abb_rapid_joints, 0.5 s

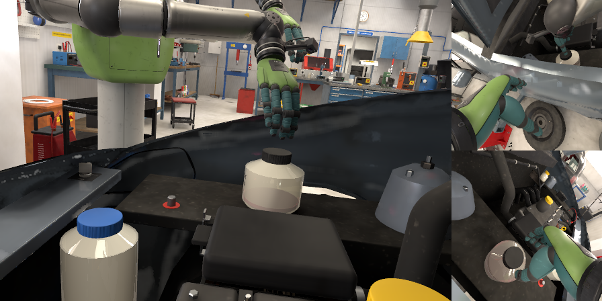R joints 82 1 -85 69 44 -94 93, 643 51 1005, 0 0 -100, 89 -46 0, 74, tips 13 3 124, 22 90 126, 5 93 126, -13 88 122, -28 98 105. L joints 78 72 -54 136 73 -92 59, 424 267 1148, 0 0 -100, -100 0 0, 96, tips 15 12 123, 21 -106 124, 4 -106 125, -13 -107 122, -28 -104 102. Camera 1092 -486 1128, -72 64 -26, 64 76 9
T_ROB_R: MoveAbsJ [82.2,0.9,-85.2,68.7,43.9,-94.1,93.1], vmax, fine, tool0;
T_ROB_R: g_MoveTo 73.6;
T_ROB_R: Set_thumb [13.0,2.8,124.2];
T_ROB_R: Set_index [21.8,90.2,125.7];
T_ROB_R: Set_middle [4.6,92.6,126.2];
T_ROB_R: Set_ring [-12.5,88.5,122.2];
T_ROB_R: Set_little [-27.8,98.3,105.4];
T_ROB_L: MoveAbsJ [78.5,72.5,-54.3,135.8,72.8,-91.5,58.7], vmax, fine, tool0;
T_ROB_L: g_MoveTo 96.0;
T_ROB_L: Set_thumb [15.0,12.0,123.1];
T_ROB_L: Set_index [21.1,-105.7,124.2];
T_ROB_L: Set_middle [3.9,-106.2,125.3];
T_ROB_L: Set_ring [-12.6,-106.9,121.5];
T_ROB_L: Set_little [-28.2,-104.4,102.2];

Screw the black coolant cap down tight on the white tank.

T_ROB_R: MoveAbsJ [86.9,18.6,-80.5,92.6,50.4,-93.9,79.9], vmax, fine, tool0;
T_ROB_R: g_MoveTo 96.0;
T_ROB_R: Set_thumb [14.4,-9.3,124.2];
T_ROB_R: Set_index [21.5,102.4,125.7];
T_ROB_R: Set_middle [4.0,102.5,125.4];
T_ROB_R: Set_ring [-12.5,102.7,121.1];
T_ROB_R: Set_little [-27.8,103.8,102.7];
T_ROB_L: MoveAbsJ [78.5,72.5,-54.3,135.8,72.8,-91.6,58.7], vmax, fine, tool0;
